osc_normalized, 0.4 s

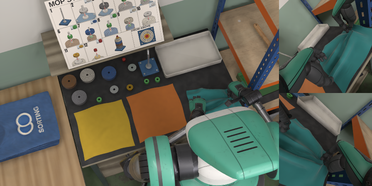R 412 -212 43, 0 0 -100, 98 20 0, 0, tips 11 46 121, 22 51 126, 4 58 125, -13 48 122, -28 49 109. L 354 -45 46, 9 -3 -100, -97 23 -10, 60, tips 15 -9 124, 21 -85 125, 4 -85 126, -12 -85 122, -28 -87 109. Base. Camera -261 254 1709, 41 -1 -91, -12 -99 -4

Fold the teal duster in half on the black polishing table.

[0.000, 0.000, 0.000, 0.000, 0.000, 0.000, 1.00, 0.000, 0.000, 0.000, 0.000, 0.000, 0.000, 0.000, 0.000, 0.000, 0.000, 0.000, 0.000, 0.000, 0.000, 0.000, -0.055, -0.012, -0.077, 0.000, 0.000, 0.000, -0.26, 0.000, 0.000, 0.000, 0.000, 0.000, 0.000, 0.000, 0.000, 0.000, 0.000, 0.000, 0.000, 0.000, 0.000, 0.000, 0.000, 0.000, 0.000]
